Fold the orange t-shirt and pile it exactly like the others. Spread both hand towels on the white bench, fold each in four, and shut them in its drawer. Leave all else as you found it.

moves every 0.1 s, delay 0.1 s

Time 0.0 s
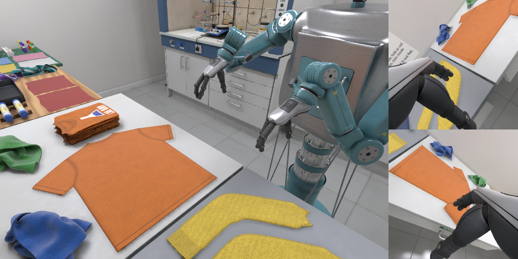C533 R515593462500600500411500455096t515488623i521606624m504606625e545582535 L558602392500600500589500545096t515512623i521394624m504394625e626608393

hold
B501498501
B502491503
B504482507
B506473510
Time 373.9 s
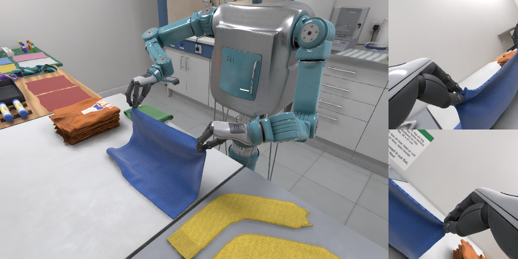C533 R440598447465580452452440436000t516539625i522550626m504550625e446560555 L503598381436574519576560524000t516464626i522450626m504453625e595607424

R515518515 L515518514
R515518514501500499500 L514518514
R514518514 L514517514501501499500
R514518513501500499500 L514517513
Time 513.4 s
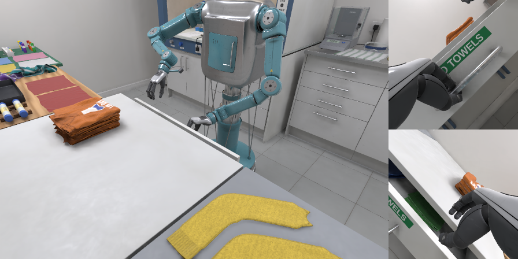C533 R446627531488598483444479420044t515517624i521576625m504577625e439569626 L488666496444577469567564538000t515461623i520452624m505456620e591604508

hold
L498500498500500500500
L495500496
L492499493t500466482i498520490m500502499
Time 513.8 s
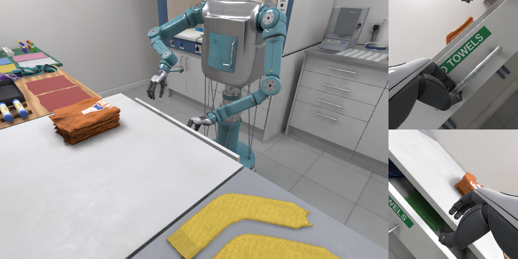C533 R447627531488598483444479420044t515517624i521576625m504577625e439569626 L488667496444577469567564538000t515460623i520451624m505455620e590604508

L489499489
L487497486m500503499
L485497485
L484497484
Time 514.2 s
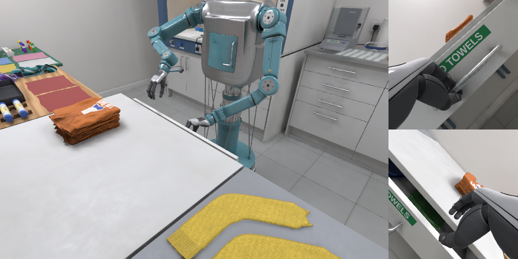C533 R447627531488598483444479420044t515517624i521576625m504577625e439569626 L485667494444577470567564538000t514459622i521453624m504455621e588604508

L484497483
L484498484
L485498484
L486498486t502467482
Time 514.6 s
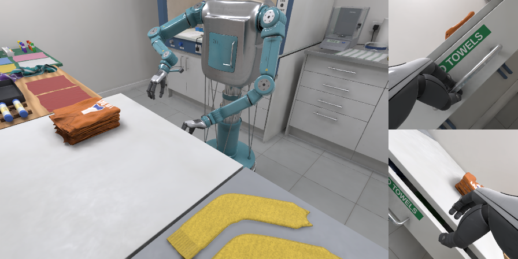C533 R447627531488598483444479420044t515517624i521576625m504577625e439569626 L480667489444577469567564538000t514459622i521452624m504455621e582604508

L488498487
L489498489
L491498490
L493498493
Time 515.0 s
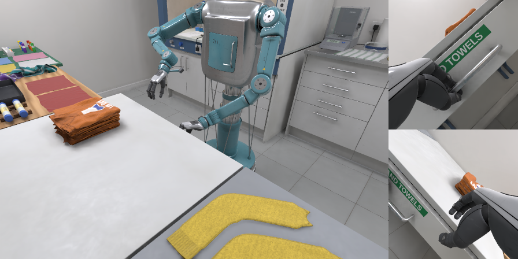C533 R447627531488598483444479420044t515517624i521576625m504577625e439569626 L477667486444577469567564538000t514459622i522452624m504455621e578603507

hold
hold
L496498495
L495498494
L494498494
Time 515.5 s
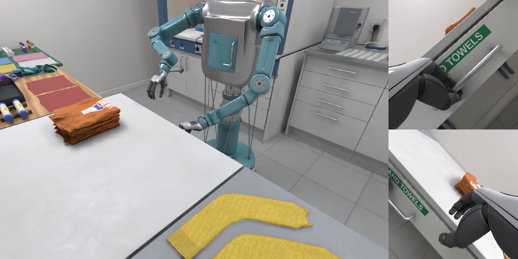C533 R447627531488598482444479420044t515517624i521576625m504577625e439569626 L476667485444577469567564538000t514459622i522452624m504455621e577602507

L494498494
L494498493
L493498493
L493498492i497520489
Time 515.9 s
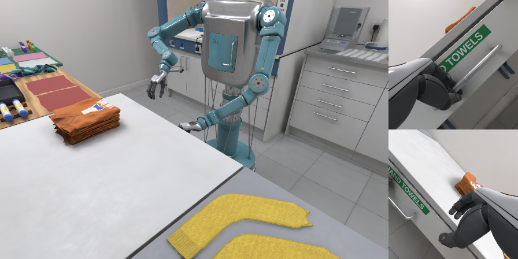C533 R447627531488598483444479420044t515517624i521576625m504577625e439569626 L475667484444577469567564538000t514459622i522452624m504455621e575602507

L493498493
L494498493
L495498494
hold
